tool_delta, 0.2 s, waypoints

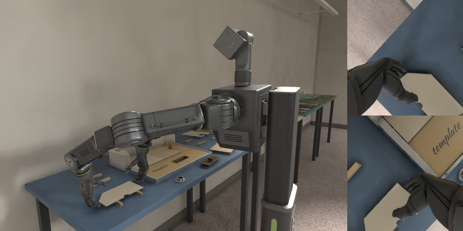R -203 495 1078, -52 60 -61, 40 80 45, 61, tips 13 3 105, 18 76 105, 3 77 105, -11 77 102, -23 78 91. L -304 496 922, 53 60 59, 39 -80 46, 62, tips 13 -2 105, 18 -76 105, 3 -77 106, -11 -77 102, -23 -78 91. Base. Camera 527, 0 19 98, 100 2 0

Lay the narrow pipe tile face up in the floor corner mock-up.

R500507511500501500499t500500500i500501500m500499500r500499500l500501500 L500492511501501499501t500500500i500500501m500500500r500500500l499500500 B500500500
